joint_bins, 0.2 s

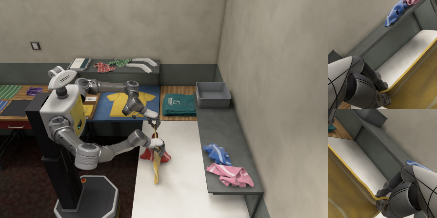R joints 93 72 -108 122 35 -37 79, 662 -203 305, 15 2 -99, 91 39 15, 0, tips 19 54 131, 28 65 138, 3 49 134, -11 49 131. L joints 65 38 -64 123 30 -95 80, 629 36 308, 15 2 -99, -98 12 -15, 0, tips 18 -45 135, 26 -58 136, 7 -55 137, -11 -52 132. Torso joints 795. Base. Camera 699 -1301 1485, 0 80 -61, 100 1 0

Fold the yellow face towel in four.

118 126 131 119 118 133 129 0 128 128 128 128 128 128 128 128 128 128 128 128 126 122 122 116 117 136 126 0 128 128 128 128 128 128 128 128 128 128 128 128 128 128 128 128
